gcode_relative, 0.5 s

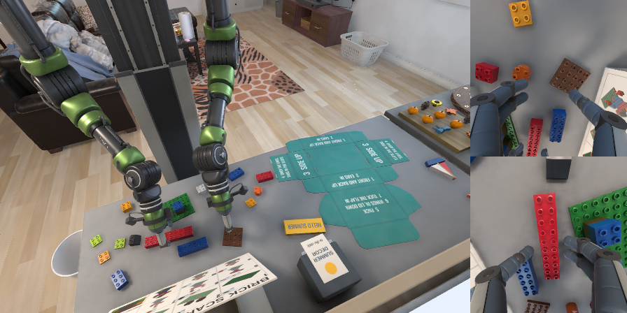R 374 -85 41, 0 0 -100, -100 5 0, 47, tips 0 -32 145, 12 32 146, -12 32 146. L 394 110 62, 0 -1 -100, 100 3 0, 63, tips 0 41 146, 12 -40 146, -12 -40 146. Base. Camera 757 78 735, -67 16 -73, 29 95 -6

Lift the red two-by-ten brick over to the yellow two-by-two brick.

T1 G91 G1 X0.0 Y0.0 Z-15.4 A0.0 B0.0 C0.0 S13.7
T1 M100 (thumb) 0.0 8.6 -1.0
T1 M100 (index) 0.0 -10.0 -0.4
T1 M100 (middle) 0.0 -9.5 -0.4
T2 G91 G1 X0.0 Y0.0 Z0.0 A0.0 B0.0 C0.0 S63.8
